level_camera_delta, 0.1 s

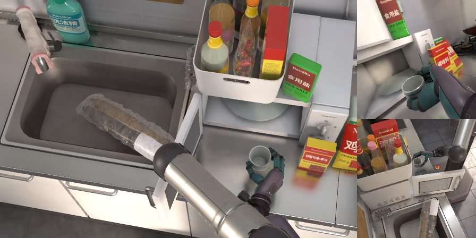R 159 1621 602, -26 42 87, 88 -27 40, 59, tips 15 9 125, 21 86 125, 4 81 125, -12 78 122, -27 84 109. Camera 2476, -5 91 42, 100 6 0

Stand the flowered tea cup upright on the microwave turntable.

R490499534500500500485t501515499i500492500m500494499r500499500
